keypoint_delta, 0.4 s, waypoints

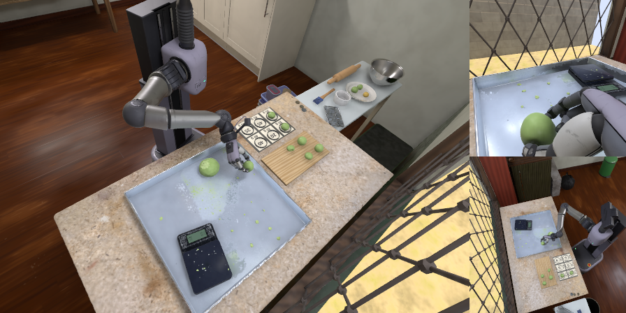R 127 761 508, 69 70 -19, -24 -2 -97, 20, tips 13 15 104, 13 61 105, 5 36 59, -8 34 53. Base. Camera 863, 8 81 58, 99 -10 0

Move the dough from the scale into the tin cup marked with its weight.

R551497633489506543510507549t500503500i500498500m500500501r500500500 B500500500
